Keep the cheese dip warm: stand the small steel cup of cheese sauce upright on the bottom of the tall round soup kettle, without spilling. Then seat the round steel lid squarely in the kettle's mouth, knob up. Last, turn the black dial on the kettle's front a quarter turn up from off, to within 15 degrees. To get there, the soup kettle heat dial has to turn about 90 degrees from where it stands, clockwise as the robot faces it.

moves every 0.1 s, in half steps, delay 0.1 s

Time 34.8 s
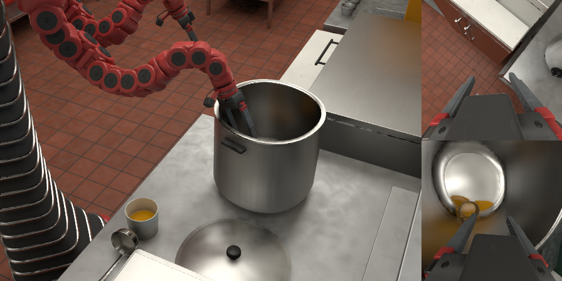C539 R531753561539588474559454433070e458711576 L489747691542590504531490406080e425706660

hold
hold
hold
hold
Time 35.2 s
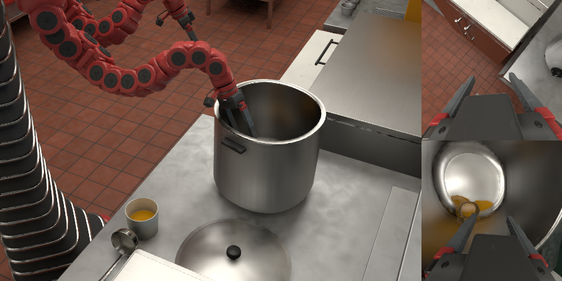C539 R531753561539588474559454433070e458711576 L489747691542590504531490406080e425706660

R496478501
R498456501
R499432503
R501418504
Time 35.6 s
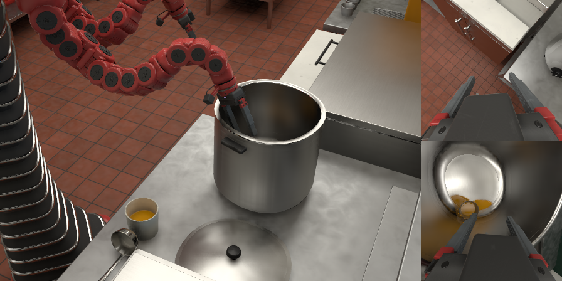C539 R531747561539588474559454433070e459707576 L489747691542590504531490406080e425706660

R499410504
R497410503
R498410501500502500500
R497418492501504497500e515438518
